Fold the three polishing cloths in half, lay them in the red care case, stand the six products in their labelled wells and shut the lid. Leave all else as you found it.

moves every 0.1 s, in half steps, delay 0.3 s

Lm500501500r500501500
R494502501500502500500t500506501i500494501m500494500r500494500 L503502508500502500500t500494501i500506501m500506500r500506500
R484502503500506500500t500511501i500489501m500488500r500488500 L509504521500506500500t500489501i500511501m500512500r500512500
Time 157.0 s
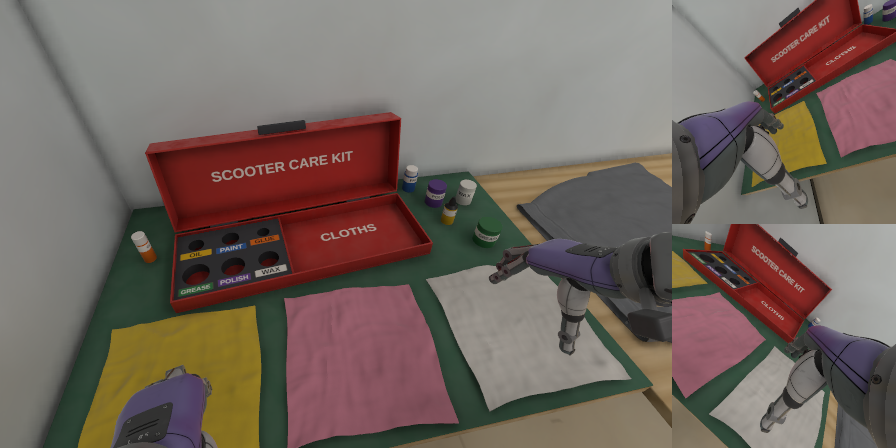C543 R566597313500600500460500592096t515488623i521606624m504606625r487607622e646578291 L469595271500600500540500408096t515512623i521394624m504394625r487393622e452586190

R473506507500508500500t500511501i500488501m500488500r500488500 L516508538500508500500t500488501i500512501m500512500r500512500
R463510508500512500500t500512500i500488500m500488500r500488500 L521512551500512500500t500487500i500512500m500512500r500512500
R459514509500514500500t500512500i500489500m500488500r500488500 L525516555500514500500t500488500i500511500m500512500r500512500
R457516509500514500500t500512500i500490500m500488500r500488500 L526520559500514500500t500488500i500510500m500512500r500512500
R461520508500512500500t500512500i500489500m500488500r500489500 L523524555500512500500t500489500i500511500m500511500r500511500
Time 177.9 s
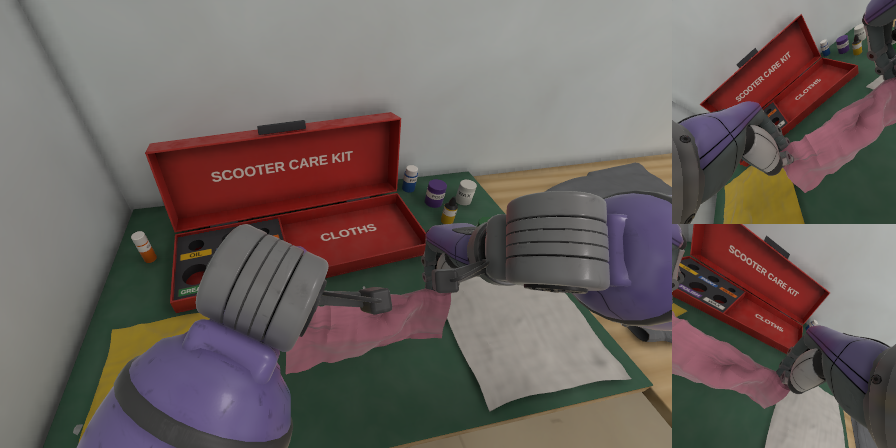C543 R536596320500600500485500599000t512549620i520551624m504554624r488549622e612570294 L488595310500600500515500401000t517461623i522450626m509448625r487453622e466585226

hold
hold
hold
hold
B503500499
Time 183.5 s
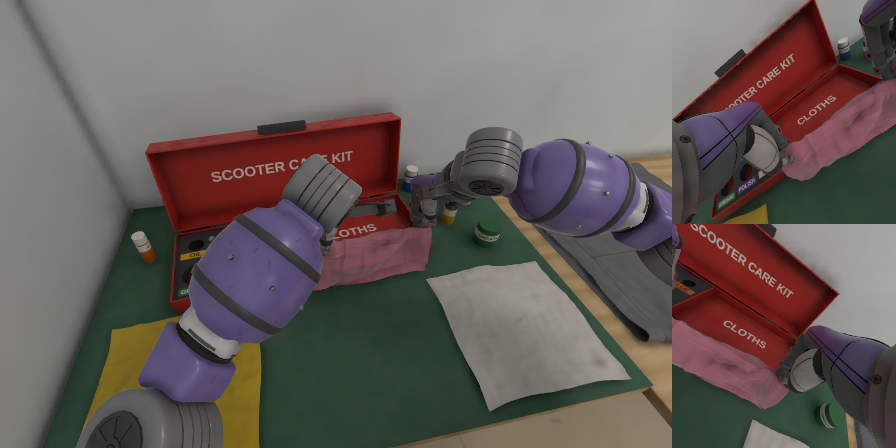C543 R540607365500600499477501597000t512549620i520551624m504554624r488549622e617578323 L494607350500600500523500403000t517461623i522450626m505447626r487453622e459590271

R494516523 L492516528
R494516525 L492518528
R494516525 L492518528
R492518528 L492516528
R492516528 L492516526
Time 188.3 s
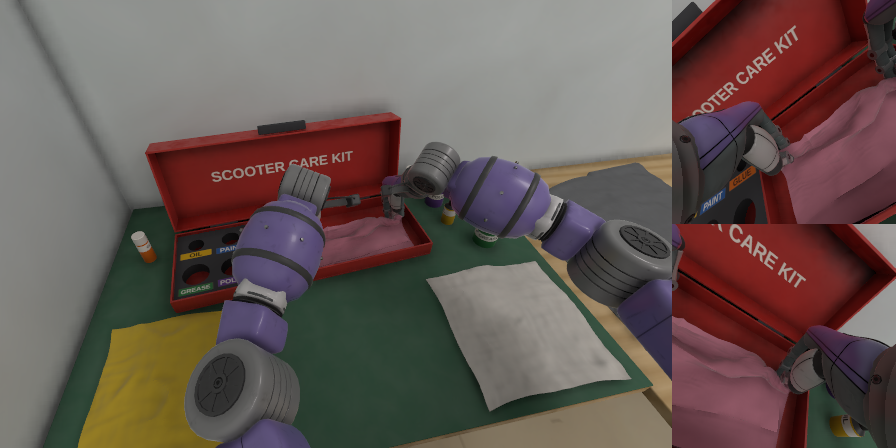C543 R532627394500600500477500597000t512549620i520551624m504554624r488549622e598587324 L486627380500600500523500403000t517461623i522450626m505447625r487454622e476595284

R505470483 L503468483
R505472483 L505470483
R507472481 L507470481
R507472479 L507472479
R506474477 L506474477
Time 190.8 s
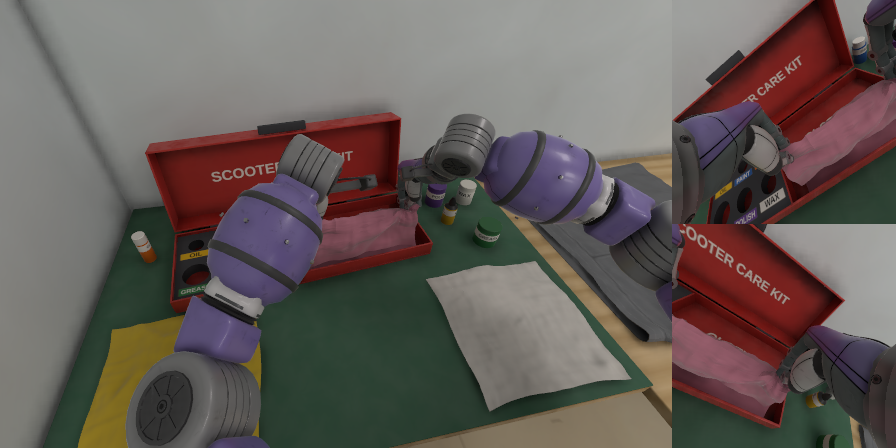C543 R536609380500600501477499597000t512549620i520551624m504554624r488549622e609579324 L490609366500600500523500403000t517461623i522450626m505447625r487454622e467588278

R507506483 L507508483
R505514491 L505516491
R500520502 L500522502
R497522509 L497522509
R496522511 L496522513
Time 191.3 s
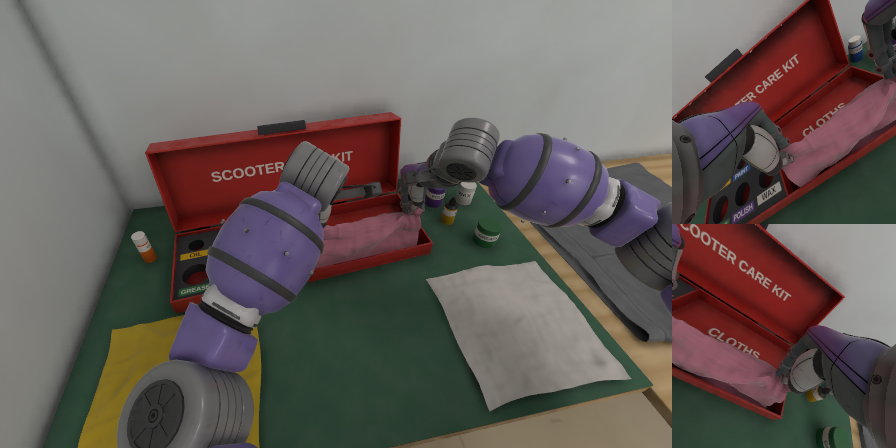C543 R538610377500600500477500597000t512549620i520551624m504554624r488549622e611579324 L491610363500600500523500403000t517461623i522450626m505447625r487454622e465590277

R496522515 L496520513
R495520517 L494520515
R493518517 L493518517e505500503
R493518517 L493516519
R495516517 L495514519
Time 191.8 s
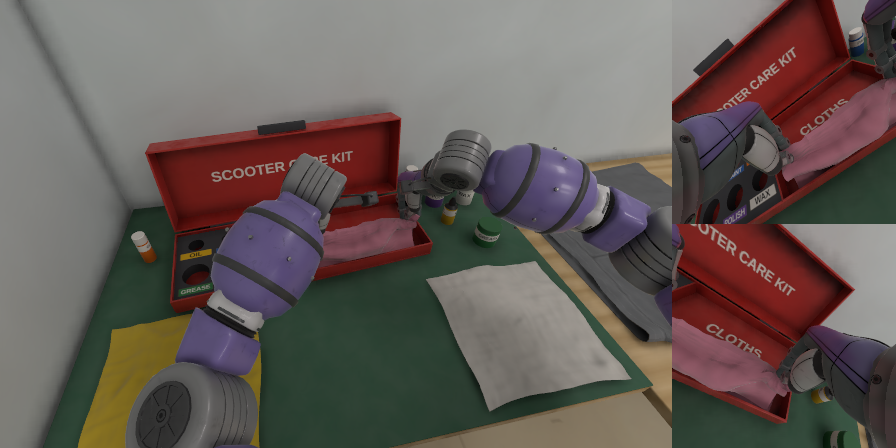C543 R537615380500600500477500597000t512549620i520551624m504554624r488549622e610581324 L491615365500600500523500403000t517461623i522450626m505447625r487454622e466592277

R495516519 L497516519
R495516519 L495516517
R495516517 L493516517
R495516517 L495518517
R495518517 L495516517
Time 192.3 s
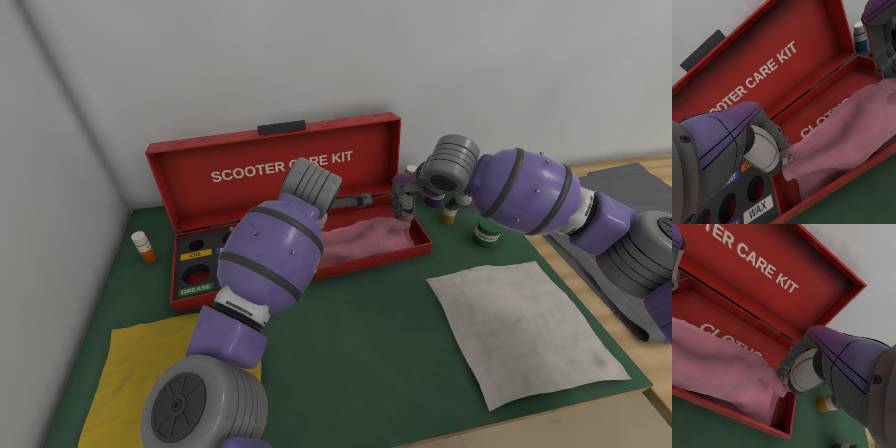C543 R535620385500600499477501597000t512549620i520551624m504554624r488549622e607583325 L489620370500600500523500403000t517461623i522450626m505447625r487454622e468593279

R495518519 L493516517
R495518519 L493518519
R495516517 L495518519
R495516517 L495518517
R495516517 L496516515
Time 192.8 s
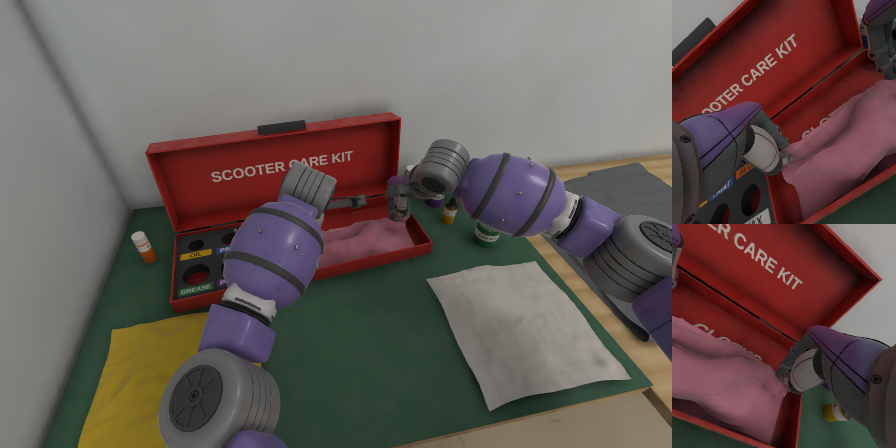C543 R534624389500600500477501597000t512549620i520551624m504554624r488549622e603586325 L487624375500600500523500403000t517461623i522450626m505447625r487454622e471594281

R494514515 L496514515
R496512511 L496510513
R497508509 L497508509
L499504504
hold
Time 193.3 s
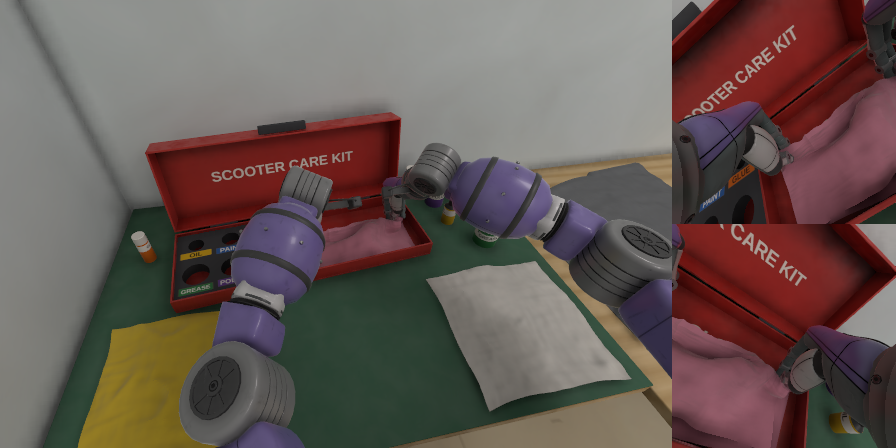C543 R533628393500600500477501597000t512549620i520551624m504554624r488549622e599587324 L486628379500600500523500403000t517461623i522450626m505447625r487454622e475595283

R500500500
hold
Rt508529482i499480489 Lt504463480i496528485r500499500
Rt506518490i500488494m501495497r500505500 Lt502474488i497517491m499506495r500494500
Rt504494501i500505500m500507500r499515501 Lt500497498i499497499m499493499r499487500
Rt503474504i500516501m500513500r500517500 Lt498514501i499483500m499486499r500476502
Rt502471504i500517501m500515501r501511499 Lt498518502i499481499m500485500r500483500
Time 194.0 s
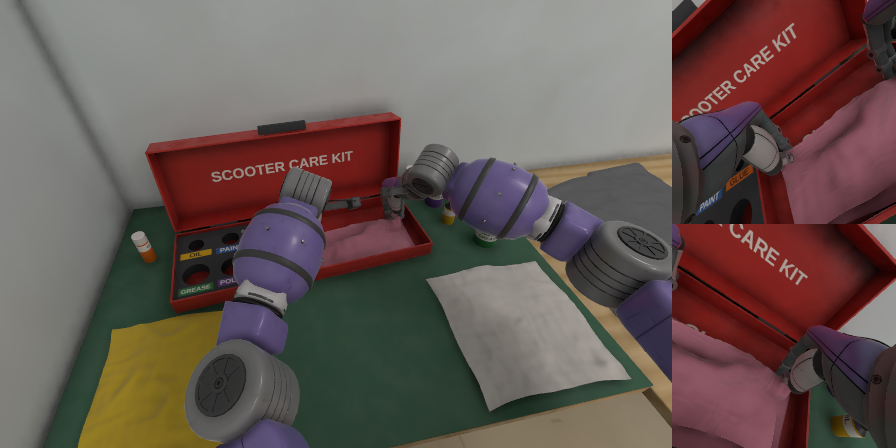C543 R532629394500600500477500597000t512549621i520551624m504554624r488549622e597588324 L486629380500600500523500403000t517461623i522450626m505447626r487453622e476595284

Rt501480503i500513501r501508499 Lt499517502i499484499r501491499
Rt500493501i499506501r500505500 Lt500506501i500494500
Rm500501500 Lm500499500
Li500501500r500499500
Li500501500
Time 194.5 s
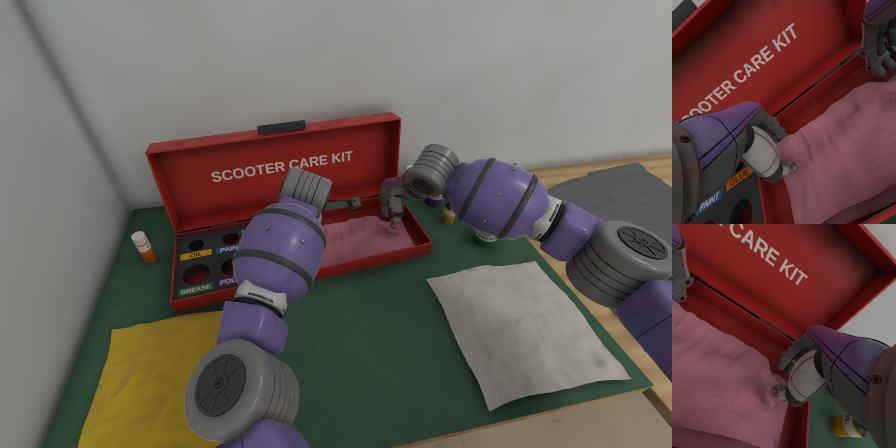C543 R532629394500600500477500597029t515525624i522568625m504569625r488567622e597588324 L486629380500600500523500403030t515476624i521430625m504431625r487431622e476595284

Li500501500
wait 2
R497496507 L497496507
R496490513 L496490513
R494482515 L495480517
R496474515 L497472517
R495466509 L497464509
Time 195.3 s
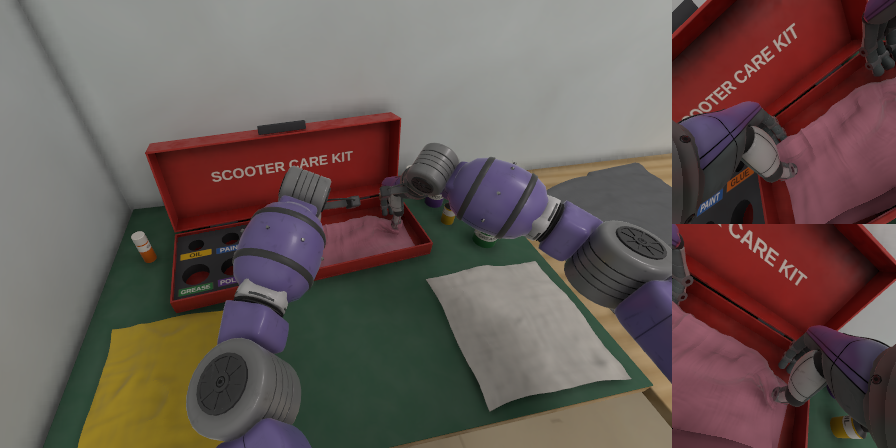C543 R532629395500600500477500597032t515523624i521570626m504570625r488571622e597588324 L486629380500600500523500403032t515477625i521430625m504429625r487429622e477595284

R500462502t500498500i500502500m500502500r500502500 L500464500t500503500i500497500m500498500r500497500
R501464496t500492500i500508500m500508500r500508500 L501462496t500508500i500492500m500492500r500492500
R505464493t500487500i500513500m500513500r500513500 L503464493t500513500i500487500m500487500r500487500
R506466487t500487500i500512500m500512500r500512500 L506466489t500512500i500488500m500488500r500488500
R507470483t500492500 L507470483
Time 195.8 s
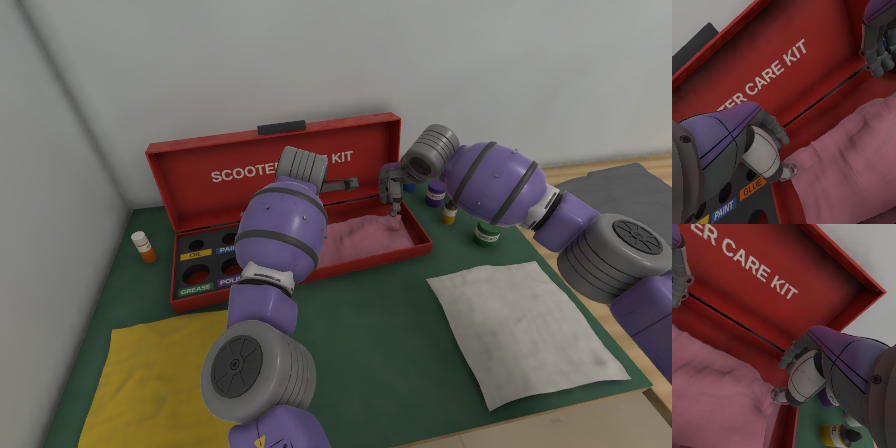C543 R531621397500600500477500597035t515522624i521571626m504572625r488572622e592584323 L485621383500600500523500403035t515478625i521428625m504428625r487428622e481590287

R509472480 L509472480
R511476480 L509476480
R508484485 L510484484e484490488
R506490489 L506490487e487492492
R503494493 L503494493500500500500
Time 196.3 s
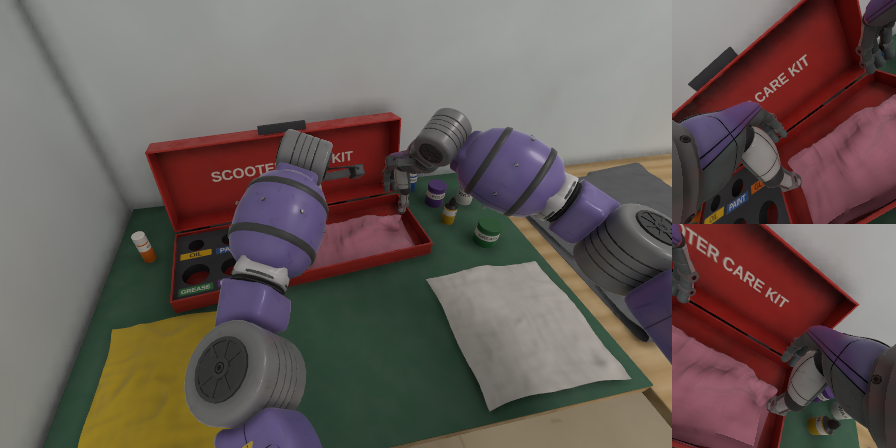C543 R533612393500600500477500597062t515508625i521585626m504585625r488585622e596580323 L487612379500600500523500403062t515492625i521415625m504415625r487414622e478587285

hold
hold
hold
R501504496500498500500t500506500i500495500m500494500r500495500
R502510489t500511500i500490500m500489500r500489500
R502516486500498500500t500512500i500489500m500488500r500488500
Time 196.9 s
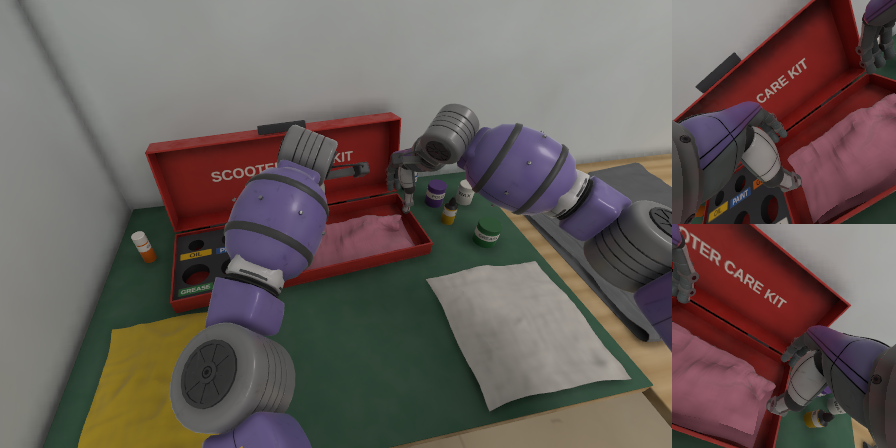C543 R534610391500600500477500597062t515508625i521585626m504585625r488586622e599579324 L488610377500600500523500403062t515492625i521415625m504415625r487414622e476586284

R501518482500496500500t500511500i500488500m500488500r500488500
R503520481t500510500i500487500m500488500r500487500
R505522481t500510500i500488500m500489500r500489500
R505524481500498500500t500509500m500495500
R503524483t500505500m500497500
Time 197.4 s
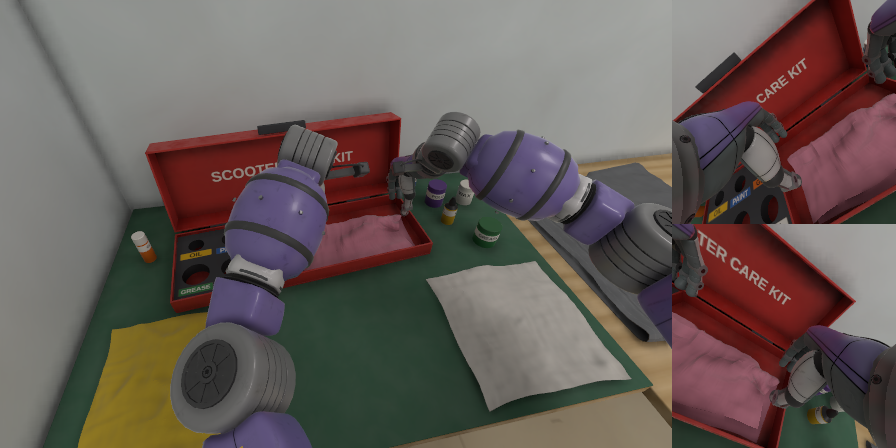C543 R535613388500600500475500597037t515521625i521572626m504572625r488572622e603580324 L488610377500600500523500403062t515492625i521415625m504415625r487414622e476586284

R504524485t500501499i500498499
R502526486t500502500i500500499
R504526487
R504524489i500501500
R502526489
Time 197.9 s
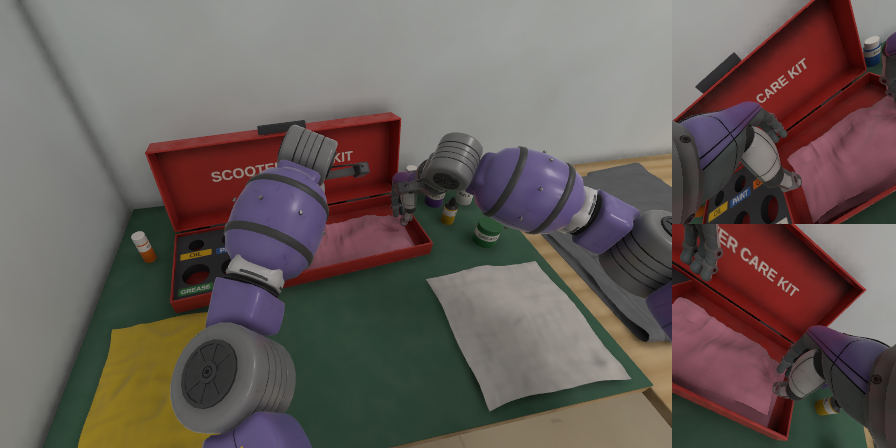C543 R536619384500600500474500596014t515532625i521560626m504561625r488561622e608583325 L488610377500600500523500403062t515492625i521415625m504415625r487414622e476586284

R503528491
R502526500
R499526506
R496522513
R493514519
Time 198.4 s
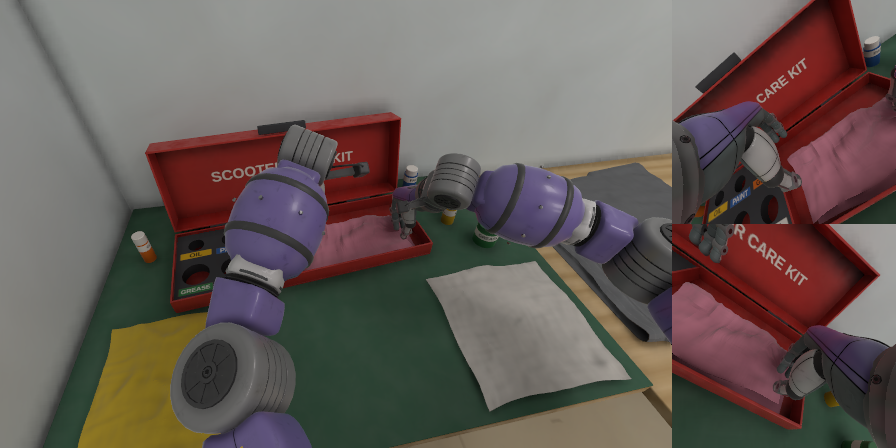C543 R536626381500600500474500597013t515533625i521561625m504561625r488561622e611587325 L488610377500600500523500403062t515492625i521415625m504415625r487414622e476586284

R492506526
R492502526
R492500526
R490500526500500502500
R490500528
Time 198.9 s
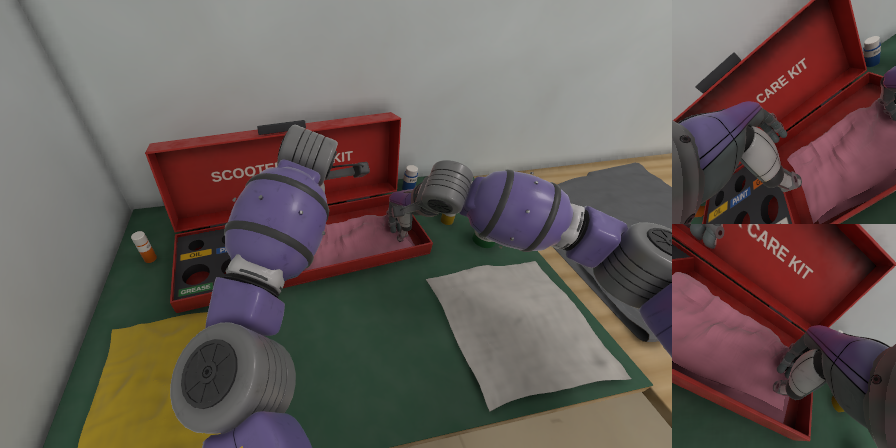C543 R535631385500600500474500596013t515533625i521561625m504561625r488561622e608589325 L488610377500600500523500403062t515492625i521415625m504415625r487414622e476586284

R490500528
R492498528
R492494526
R493486521
R494478515
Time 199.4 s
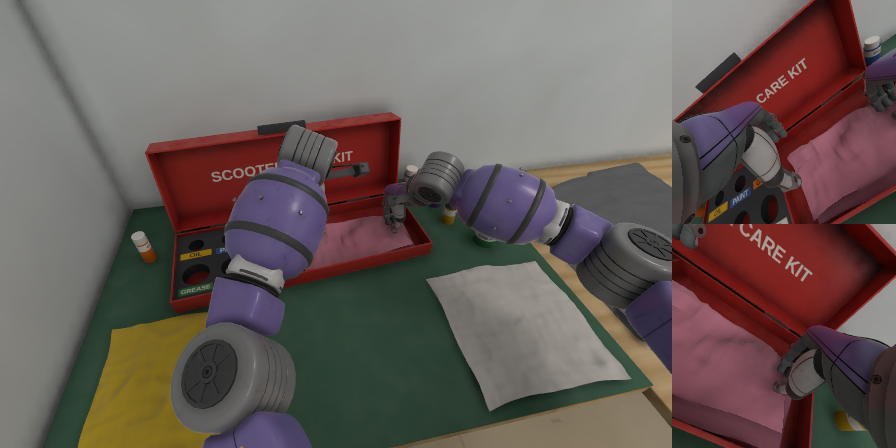C543 R533631392500600500474500597013t515533625i521561625m504561625r488561622e601589325 L488610377500600500523500403062t515492625i521415625m504415625r487414622e476586284

R497474507
R500474502
R500472500
R500470500
R502472498
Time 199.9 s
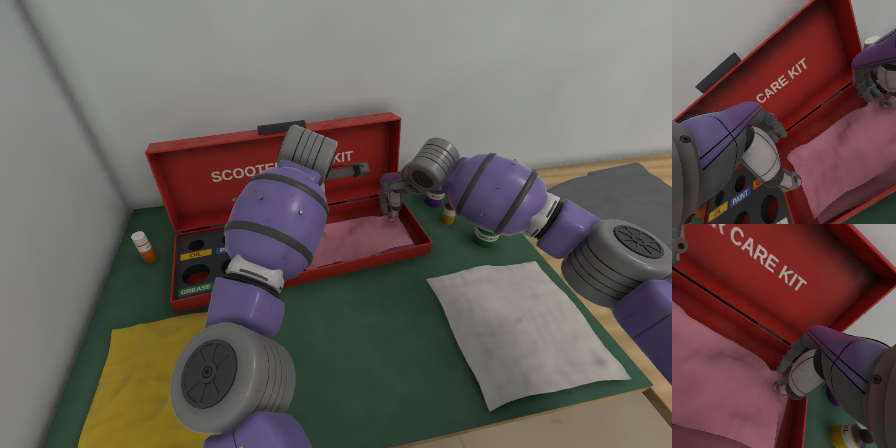C543 R532627396499600500474500597013t515533625i521561625m504561625r488561622e595587324 L488610377500600500523500403062t515492625i521415625m504415625r487414622e476586284

R503472495
R503472491
R502472489
R504474489
R506476489
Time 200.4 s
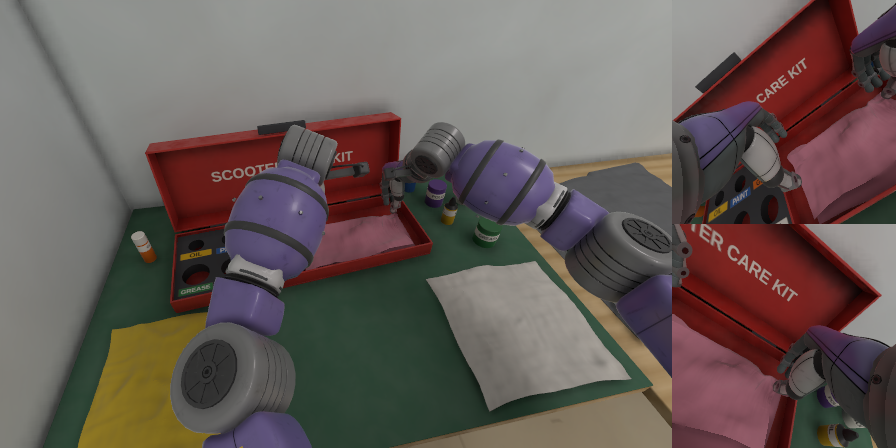C543 R532619396500600500474500597013t515533625i521561625m504561625r488561622e595583324 L488610377500600500523500403062t515492625i521415625m504415625r487414622e476586284

R508478487
R506482485
R504486487
R503490491
hold
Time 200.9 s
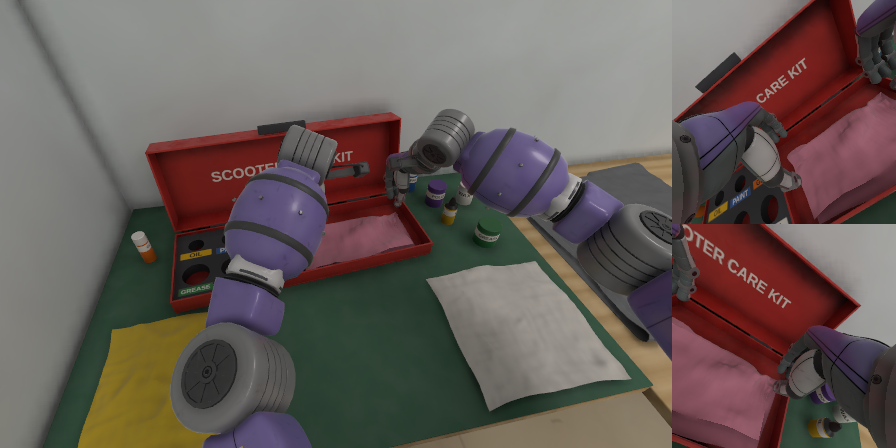C543 R533613393500600500474500597013t515533625i521561625m504561625r488561622e598580324 L488610377500600500523500403062t515492625i521415625m504415625r487414622e476586284

R500498500
hold
hold
R514498488t500497500i500502501m500502500r500502500 L514498490
R531494477t500492500i500508501m500508500r500508500 L531496479
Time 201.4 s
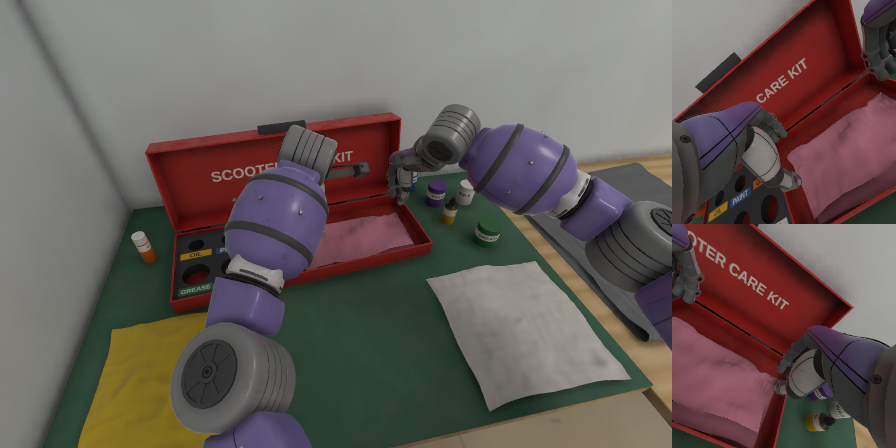C543 R534610391500600500474500597013t515533625i521561625m504561625r488561622e600579324 L488610377500600500523500403062t515492625i521415625m504415625r487414622e476586284

R551492465500502500500t500487500i500513500m500513500r500510499 L547492468
R562490455t500484500i500516500m500516500r500516500 L558490460
R567492450498502498500t500482500i500517500m500517500r500516500 L566492455
R565494451498502498500r500513500 L566496455498502500500
R567496450 L566498455
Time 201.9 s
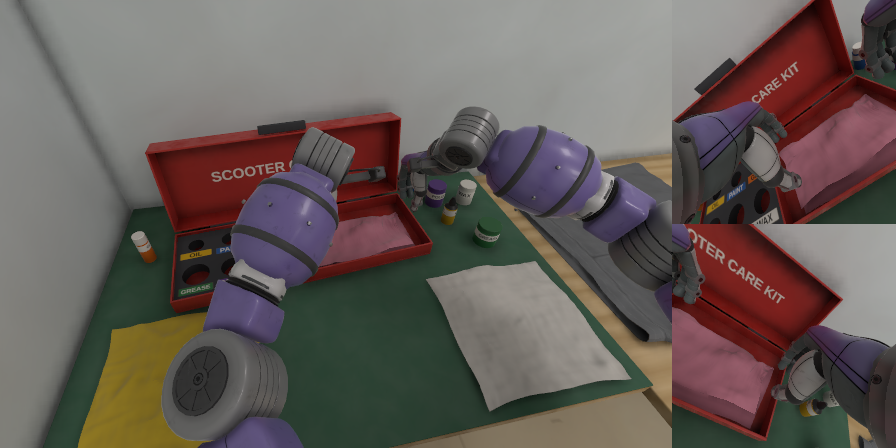C543 R541609386500600501475499597034t515523625i521571626m504571625r488570621e609579324 L495609372500600501523501403062t515492625i521415625m504415625r487414622e474587283

R567498452498502500500 L564498457
R567500452498504500500 L566498457500502498500e505498503
R567500452 L566498455e507494505
R565500451 L564498455
R565500451500502498500 L564500457
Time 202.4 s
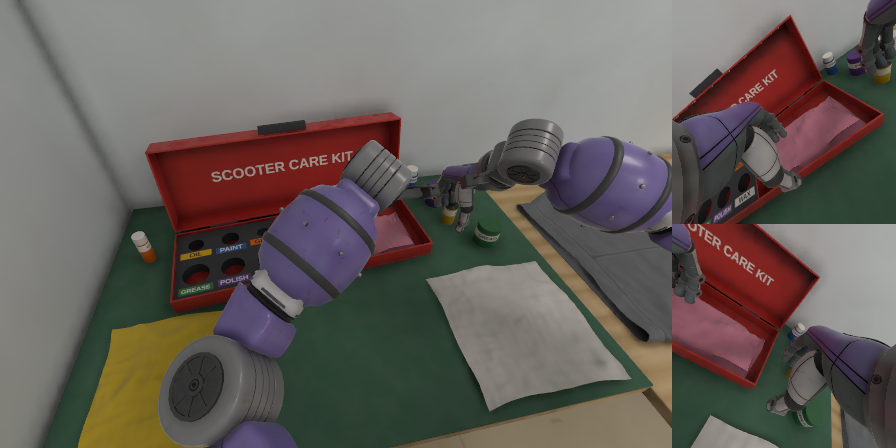C543 R557608374500600500476500597063t515508625i521585626m504585625r487586622e630580321 L510608361499600500522501403062t515492625i521415625m504415625r487414622e473589282

R567504450 L566504457
R565506453 L564506457
R565510453498502500500 L566508457498502500500
R565510453 L564510457500502500500e527498514
R565514453 L564516457e524484512
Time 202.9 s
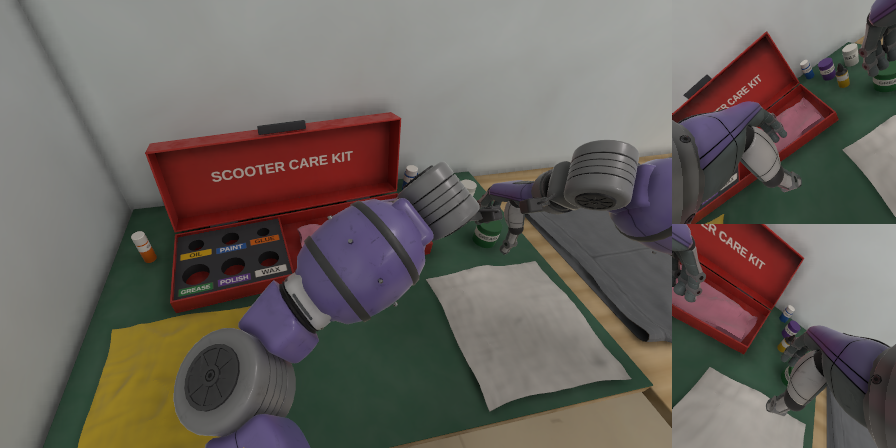C543 R576608360500600501478499598063t515508625i521585626m504585625r487586622e648581313 L529608349500600501521501402062t515492625i521415625m504415625r487414622e476589284

R565518453 L564518457e520468509
R563524453500502500500 L562522459e522460509
R560528456 L560526460500502500500e526458508
R554540461 L553540463e523464506
R549550466 L547550466e524486508
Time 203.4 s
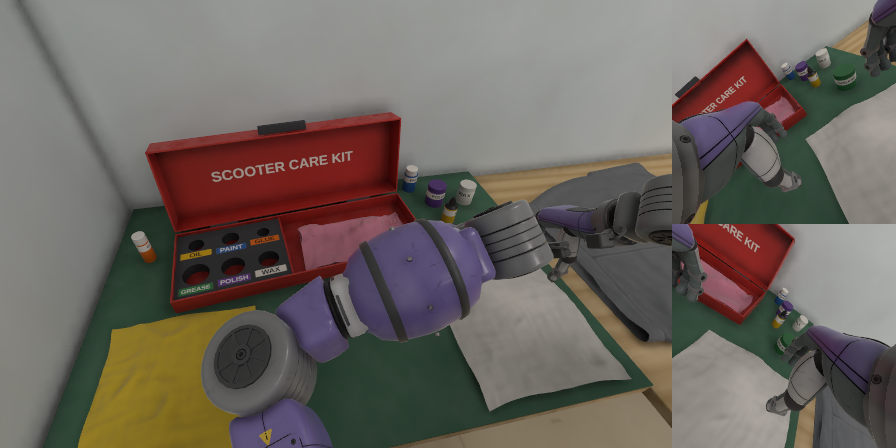C543 R593612347500600501479499598063t515508625i521585626m504585625r487586622e665584299 L546612337500600501521501402062t515492625i521415625m504415625r487414622e482586287

R534558474 L533560476e520510509
R520562485 L522562484
R511552492 L511552492
R505538495 L505536495
R502520498 L502520498
